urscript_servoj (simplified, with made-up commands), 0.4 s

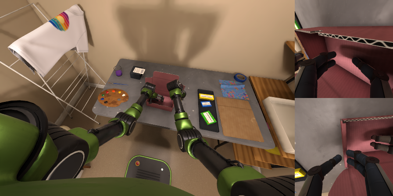R joints -17 26 71 -38 -96 -69, 655 -114 864, 27 7 -96, 4 100 8, 11, tips 0 -14 146, 12 14 147, -12 14 147. L joints -12 28 56 -3 -69 -81, 659 18 796, 14 -64 -76, 21 77 -61, 39, tips 0 29 145, 12 -27 146, -12 -28 146. Torso joints 656. Base. Camera 100 15 1650, 54 12 -83, 21 -98 0
right: servoj([-0.3039, 0.4549, 1.2418, -0.6694, -1.6741, -1.2003])
right: rq_move(233)
right: set_thumb([0.000, -0.014, 0.146])
right: set_index([0.012, 0.014, 0.147])
right: set_middle([-0.012, 0.014, 0.147])
left: servoj([-0.2130, 0.4852, 0.9695, -0.0607, -1.2101, -1.4173])
left: rq_move(176)
left: set_thumb([0.000, 0.029, 0.145])
left: set_index([0.012, -0.027, 0.146])
left: set_middle([-0.012, -0.028, 0.146])
set_torso([0.656])
set_base([0.000, 0.000, 0.0000])

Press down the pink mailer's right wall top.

right: servoj([-0.3019, 0.4600, 1.1834, -0.6659, -1.6320, -1.1692])
right: rq_move(255)
right: set_thumb([0.000, -0.008, 0.143])
right: set_index([0.012, 0.009, 0.145])
right: set_middle([-0.012, 0.009, 0.145])
left: servoj([-0.2115, 0.4950, 0.9256, -0.0536, -1.1825, -1.4213])
left: rq_move(131)
left: set_thumb([0.000, 0.051, 0.147])
set_base([0.000, 0.000, 0.0003])
